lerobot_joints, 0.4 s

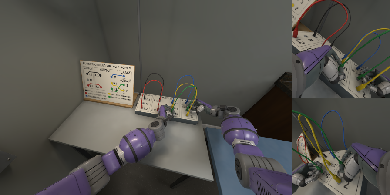R joints 37 27 11 53 90 -71 -18, 525 -287 66, 3 89 -45, 100 -3 1, 1, tips 17 35 106, 18 57 109, 6 45 62, -10 43 56. L joints 41 0 -61 73 -35 -32 141, 514 -197 67, 35 -86 -38, -92 -39 3, 1, tips 18 -35 106, 19 -56 108, 6 -45 62, -10 -43 55. Torso joints 511. Base. Head -3 44. Camera 117 -4 570, 72 -4 -69, -5 -100 0
{"right_j1.pos": 36.7, "right_j2.pos": 26.9, "right_j3.pos": 11.2, "right_j4.pos": 53.4, "right_j5.pos": 90.3, "right_j6.pos": -70.9, "right_j7.pos": -17.7, "right_grip.pos": 1, "right_thumb_x.pos": 17.3, "right_thumb_y.pos": 35.2, "right_thumb_z.pos": 106.4, "right_index_x.pos": 18.3, "right_index_y.pos": 56.8, "right_index_z.pos": 109.1, "right_middle_x.pos": 6.5, "right_middle_y.pos": 44.8, "right_middle_z.pos": 62.4, "right_ring_x.pos": -10.1, "right_ring_y.pos": 42.8, "right_ring_z.pos": 55.6, "left_j1.pos": 41.1, "left_j2.pos": 0.2, "left_j3.pos": -61.3, "left_j4.pos": 73.0, "left_j5.pos": -34.8, "left_j6.pos": -32.1, "left_j7.pos": 141.4, "left_grip.pos": 1, "left_thumb_x.pos": 17.8, "left_thumb_y.pos": -34.8, "left_thumb_z.pos": 106.4, "left_index_x.pos": 18.6, "left_index_y.pos": -56.3, "left_index_z.pos": 107.7, "left_middle_x.pos": 6.4, "left_middle_y.pos": -45.5, "left_middle_z.pos": 62.2, "left_ring_x.pos": -9.9, "left_ring_y.pos": -42.7, "left_ring_z.pos": 55.3, "t1.pos": 510.9, "forward.pos": 0.0, "left.pos": 0.0, "turn_left.pos": 0.0, "pan.pos": -3.0, "tilt.pos": 44.0}

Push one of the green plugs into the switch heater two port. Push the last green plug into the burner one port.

{"right_j1.pos": 36.7, "right_j2.pos": 27.0, "right_j3.pos": 11.2, "right_j4.pos": 53.5, "right_j5.pos": 90.3, "right_j6.pos": -71.0, "right_j7.pos": -17.6, "right_grip.pos": 0, "right_thumb_x.pos": 18.8, "right_thumb_y.pos": 49.6, "right_thumb_z.pos": 97.9, "right_index_x.pos": 21.2, "right_index_y.pos": 42.8, "right_index_z.pos": 100.4, "right_middle_x.pos": 6.5, "right_middle_y.pos": 44.8, "right_middle_z.pos": 62.4, "right_ring_x.pos": -10.0, "right_ring_y.pos": 42.6, "right_ring_z.pos": 55.8, "left_j1.pos": 44.6, "left_j2.pos": 1.6, "left_j3.pos": -65.9, "left_j4.pos": 74.0, "left_j5.pos": -28.2, "left_j6.pos": -37.0, "left_j7.pos": 138.9, "left_grip.pos": 0, "left_thumb_x.pos": 18.8, "left_thumb_y.pos": -46.8, "left_thumb_z.pos": 100.4, "left_index_x.pos": 21.4, "left_index_y.pos": -43.0, "left_index_z.pos": 99.2, "left_middle_x.pos": 6.4, "left_middle_y.pos": -44.7, "left_middle_z.pos": 62.9, "left_ring_x.pos": -9.8, "left_ring_y.pos": -42.9, "left_ring_z.pos": 55.5, "t1.pos": 510.4, "forward.pos": 0.0, "left.pos": 0.0, "turn_left.pos": 0.0, "pan.pos": -2.9, "tilt.pos": 43.9}
